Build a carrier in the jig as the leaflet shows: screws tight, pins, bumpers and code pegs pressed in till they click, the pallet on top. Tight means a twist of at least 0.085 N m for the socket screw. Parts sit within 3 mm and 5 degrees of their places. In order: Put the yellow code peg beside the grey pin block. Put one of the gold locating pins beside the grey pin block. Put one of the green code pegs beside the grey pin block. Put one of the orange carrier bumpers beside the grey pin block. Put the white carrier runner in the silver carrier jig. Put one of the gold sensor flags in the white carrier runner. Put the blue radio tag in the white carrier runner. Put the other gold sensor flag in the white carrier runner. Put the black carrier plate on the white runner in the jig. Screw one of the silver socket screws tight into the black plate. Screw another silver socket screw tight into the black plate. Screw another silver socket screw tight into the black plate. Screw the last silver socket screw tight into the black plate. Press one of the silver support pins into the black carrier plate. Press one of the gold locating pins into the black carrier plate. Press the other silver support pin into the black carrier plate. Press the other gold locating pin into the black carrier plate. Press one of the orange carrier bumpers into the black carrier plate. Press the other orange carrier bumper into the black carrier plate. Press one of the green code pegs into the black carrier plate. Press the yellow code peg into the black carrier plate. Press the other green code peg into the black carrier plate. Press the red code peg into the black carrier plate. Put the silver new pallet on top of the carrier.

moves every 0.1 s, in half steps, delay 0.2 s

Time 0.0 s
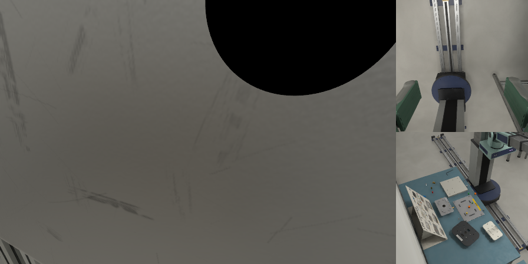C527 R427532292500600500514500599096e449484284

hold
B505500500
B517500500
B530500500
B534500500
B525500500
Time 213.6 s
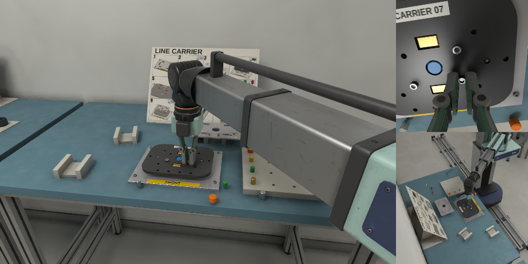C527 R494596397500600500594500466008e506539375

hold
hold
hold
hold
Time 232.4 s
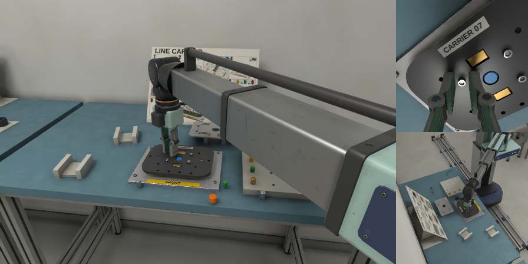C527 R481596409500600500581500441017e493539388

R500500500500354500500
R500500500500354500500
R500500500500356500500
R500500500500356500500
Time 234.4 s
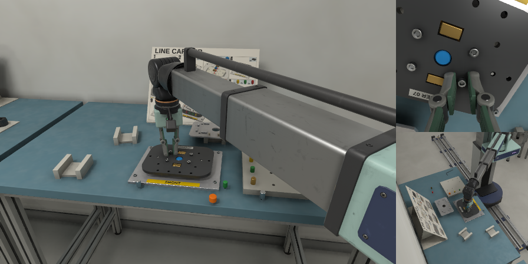C527 R481596409500600500403500474009e493539388

R500500500500626500500
R500500500500640500500
R500500500500644500500
R500500500500644500500
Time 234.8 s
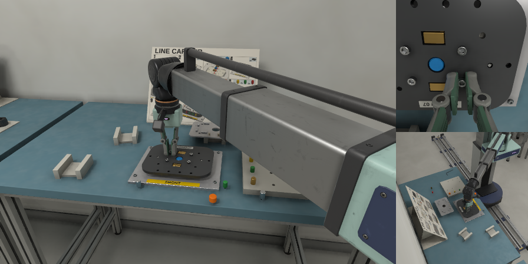C527 R481596409500600500402500521009e493539388

R500500500500646500500
R500500500500646500500
R500500500500646500500
R500500500500644500500
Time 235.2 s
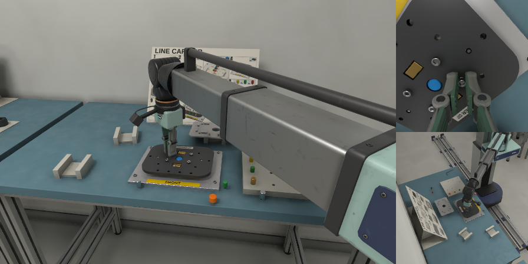C527 R481596409500600500441500581009e493539388

R500500500500644500500
R500500500500644500500
R501498498500646500500
R501498498500646500500
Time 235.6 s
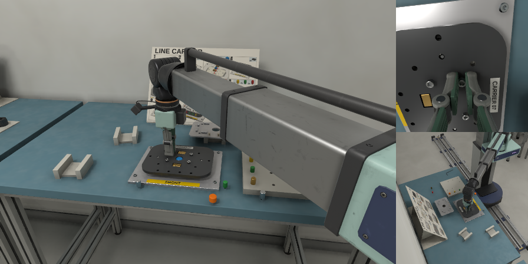C527 R481596410500600500530500595009e493539388

R501498498500646500500
R501498498500646500500
R500498500500644500500
R500498500500644500500
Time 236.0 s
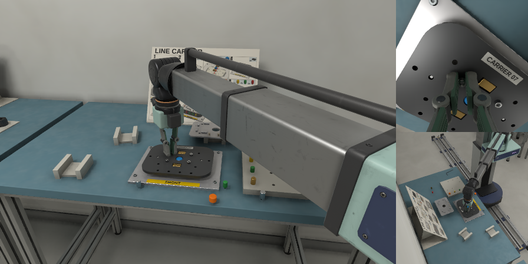C527 R481596410500600500591500541009e493539388

R500498500500644500500
R500498500500646500500
R500498500500646500500
R500498500500646500500
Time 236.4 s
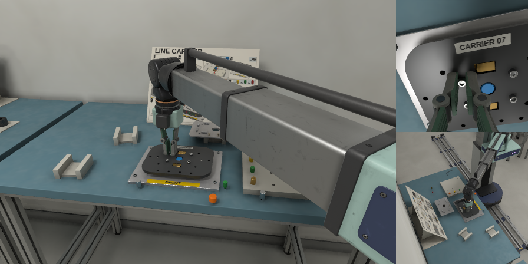C527 R481596410500600500592500461009e493539388

R500498500500646500500
R500498500500646500500
R500498500500644500500
R500498500500644500500
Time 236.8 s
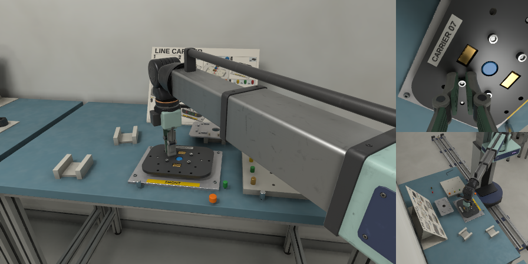C527 R481596409500600500532500405009e493539388

R500498500500644500500
R500498500500638500500
R500498500500600500500
hold
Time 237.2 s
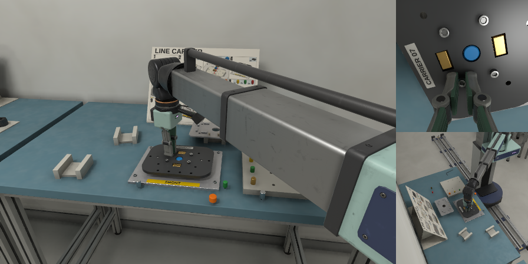C527 R481596409500600500452500412009e493539388

hold
hold
hold
hold
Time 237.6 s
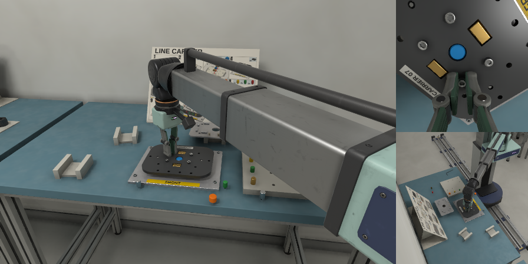C527 R481596409500600500426500433009e493539388

hold
hold
R500496500
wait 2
R500496500500498500514
R500496500500490500508
R500496500500452500500
R500500500500408500500
R500500500500374500500
R500500500500360500500
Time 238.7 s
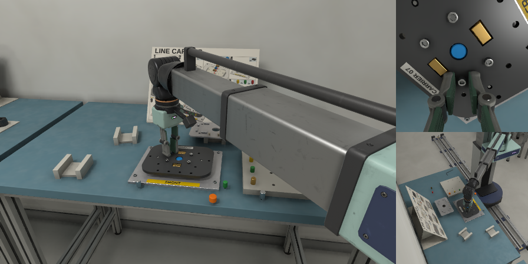C527 R481596409500600500431500428017e493539388

R500500500500356500500
R500500500500354500500
R500500500500354500500
R500500500500354500500
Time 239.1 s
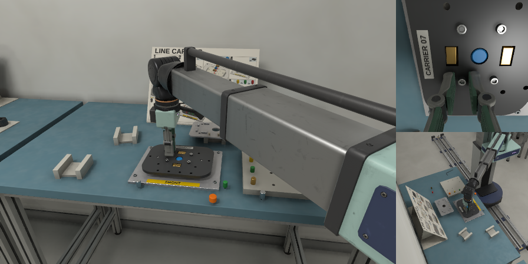C527 R481596409500600500499500400017e493539388

R500500500498356499500
R500500500498356499500
R500500500500356500500
R500500500500354500500
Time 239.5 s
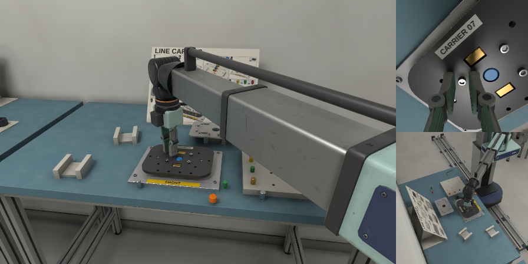C527 R481596409500600500574500432017e493539388

R500500500500354500500
R500500500500354500500
R500500500500356500500
R500500500500356500500
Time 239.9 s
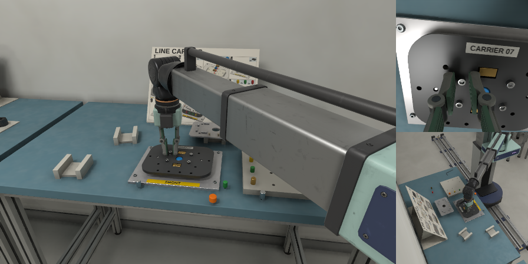C527 R481596409500600500600500509017e493539388

R500500500500356500500
R500500500500354500500
R500500500500354500500
R500500500500354500500
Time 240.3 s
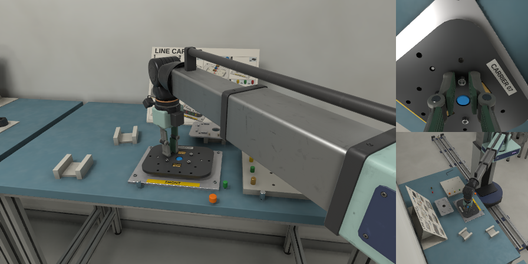C527 R481596409500600500568500573017e493539388

R500500500500354500500
R500500500500356500500
R500500500500356500500
R500500500500356500500
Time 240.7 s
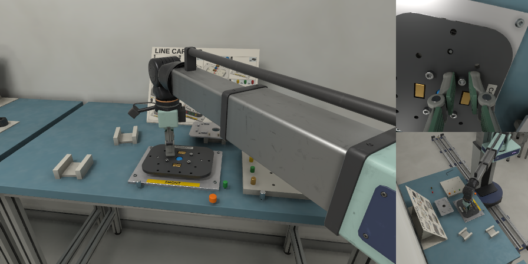C527 R481596409500600500481500598017e493539388

R500500500500354500500
R500500500500354500500
R500500500500354500500
R500500500500362500483
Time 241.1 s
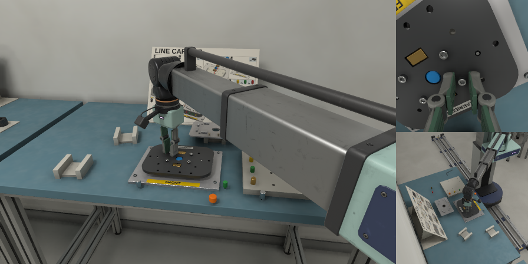C527 R481596409500600500415500552017e493539388

R500500500500404500500
R500500500500458500500
R500502500500530500500
R500500500500588500500
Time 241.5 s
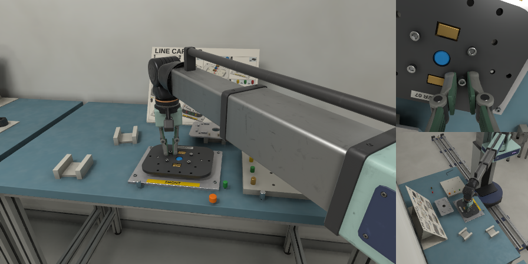C527 R481596409500600500403500478008e493539388

R500500500500626500500
R500500500500640500500
R500500500500644500500
R500500500500644500500
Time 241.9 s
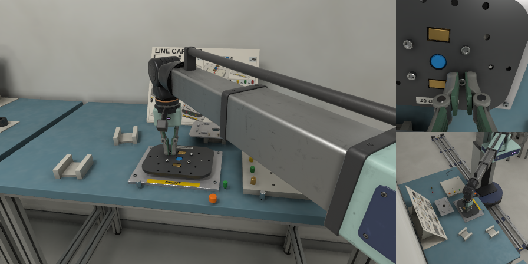C527 R481596409500600500401500511008e493539388

R500500500500646500500
R500500500500646500500
R500500500500646500500
R500500500500644500500
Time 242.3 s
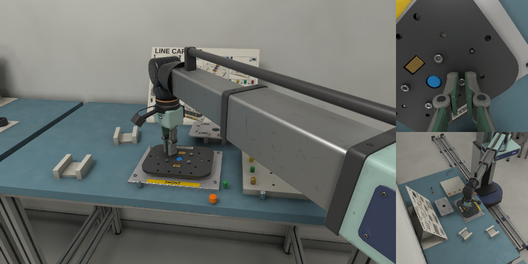C527 R481596409500600500441500581008e493539388

R500500500500644500500
R500500500500644500500
R500500500500646500500
R500500500500646500500
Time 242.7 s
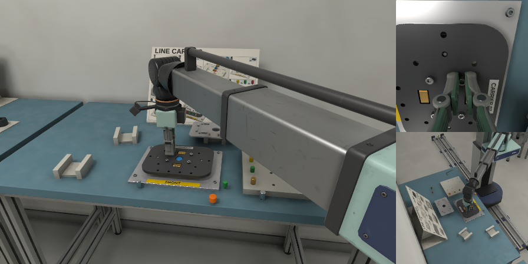C527 R481596409500600500520500598008e493539388

R500500500500646500500
R500500500500646500500
R500500500500646500500
R500500500500644500500
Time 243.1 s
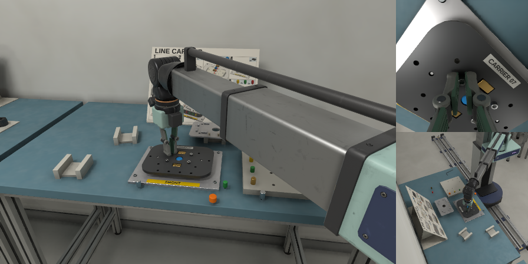C527 R481596409500600500586500551008e493539387

R500500500500644500500
R500500500499644502500
R500500500499646502500
R500500500500646500500
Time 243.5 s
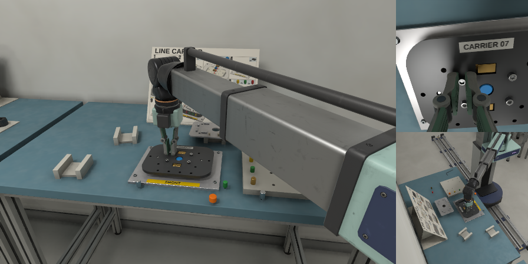C527 R481596409500600500596500470008e493539388

R500500500500646500500
R500500500500644500500
R500500500500644500500
R500500500500646500500
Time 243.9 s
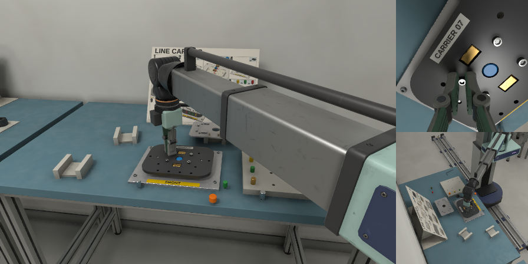C527 R481596410500600500551500414008e493539388

R500500500500646500500
R500500500500638500500
R500500500500598500500
R500500500500554500500
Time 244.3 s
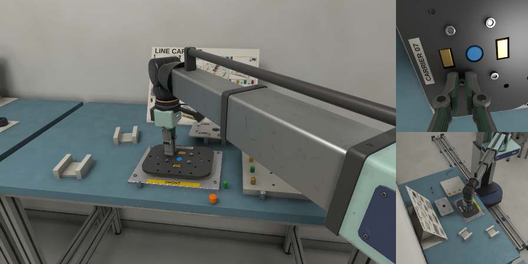C527 R481596409500600500461500408008e493539388

hold
hold
hold
hold
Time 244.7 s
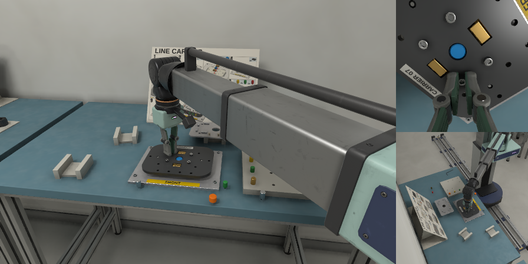C527 R481596409500600500426500433008e493539388

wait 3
R500502500
hold
hold
R500502500500498500514
R500502500500488500509
R500502500500450500500
R500502500500408500500
R500502500500374500500
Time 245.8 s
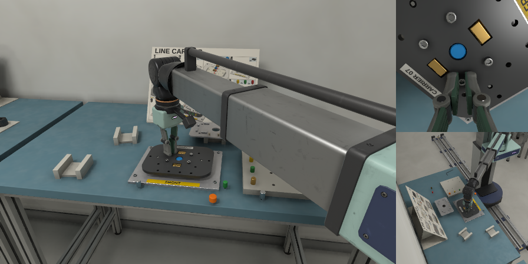C527 R481596409500600500428500431011e493539388

R500498500500360500500
R500498500500356500500
R500500500500354500500
R500500500500354500500
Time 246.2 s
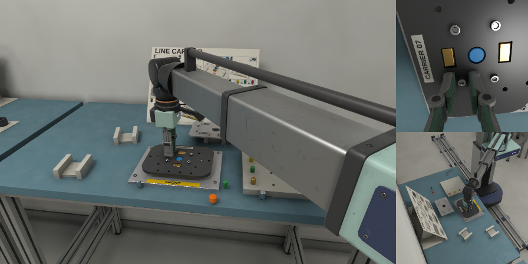C527 R481596409500600500489500401017e493539388

R500500500500354500500
R500500500500356500500
R500500500500356500500
R500500500500356500500
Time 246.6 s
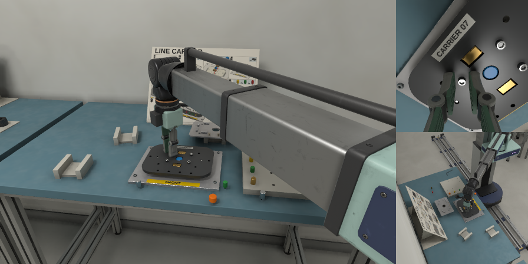C527 R481596409500600500566500425017e493539388

R500500500500354500500
R500500500500354500500
R500500500500354500500
R500500500500356500500
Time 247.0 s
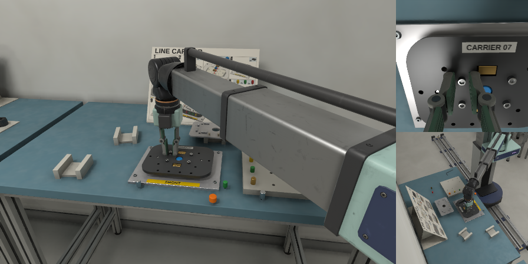C527 R481596409500600500600500499017e493539388

R500500500500356500500
R500500500500356500500
R500500500500354500500
R500500500500354500500
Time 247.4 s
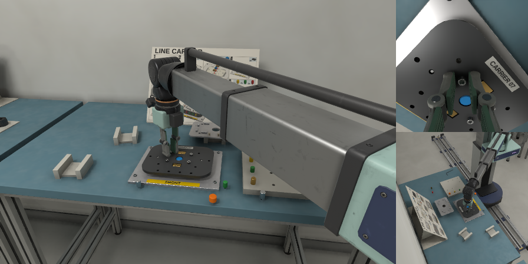C527 R481596409500600500568500573017e493539388

R500500500500354500500
R500500500500356500500
R500500500500356500500
R500500500500356500500
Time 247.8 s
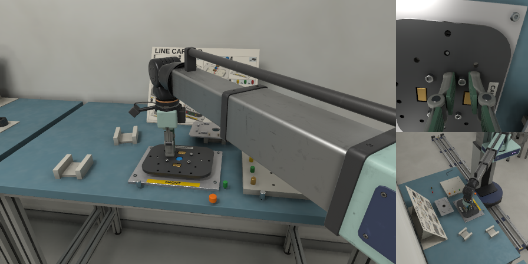C527 R481596409500600500491500600017e493539388

R500500500500354500500
R500500500500354500500
R500500500500354500500
R500500500500356500500
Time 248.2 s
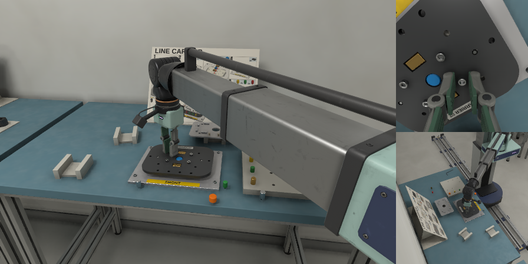C527 R481596409500600500420500560017e493539388

R500500500500364500483
R500500500500404500500
R500500500500456500500
R500500500500530500500
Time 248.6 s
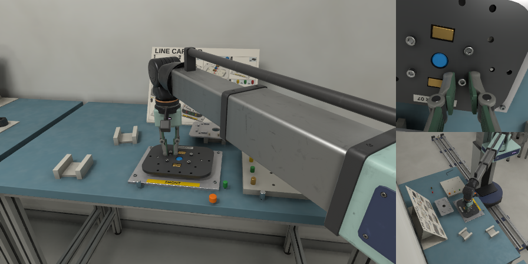C527 R481596409500600500401500484017e493539388

R500500500500588500500
R500500500500626500500
R500500500500640500500
R500500500500644500500
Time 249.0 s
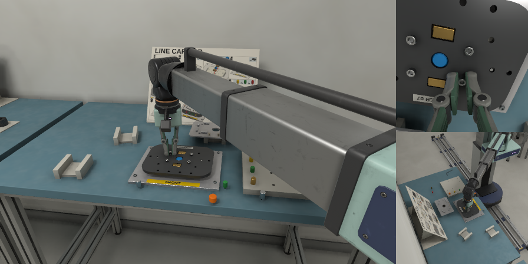C527 R481596409500600500400500501009e493539388

R500500500500644500500
R500500500500644500500
R500500500501646498500
R500500500501646498500
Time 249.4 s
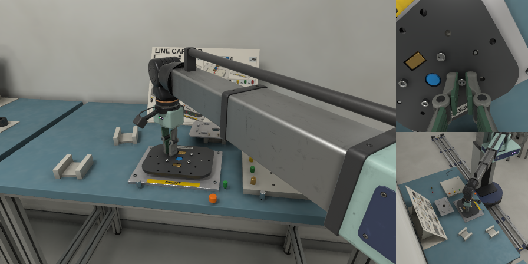C527 R481596409500600500433500574009e493539388

R500500500500646500500
R500500500500644500500
R500500500500644500500
R500500500500646500500
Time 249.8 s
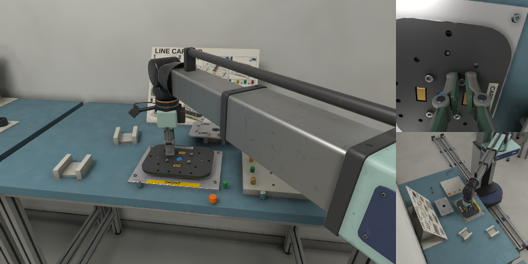C527 R481596409500600500510500600009e493539388

R500500500500646500500
R500500500500646500500
R500500500500644500500
R500500500500644500500
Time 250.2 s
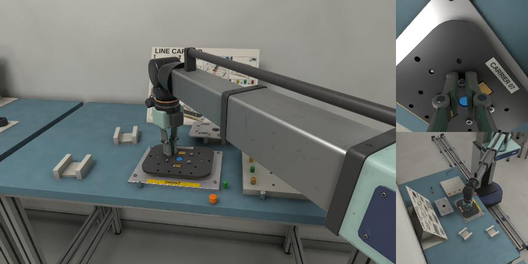C527 R481596410500600500574500567009e493539388

R500500500500644500500
R500500500500646500500
R500500500500646500500
R500500500500646500500
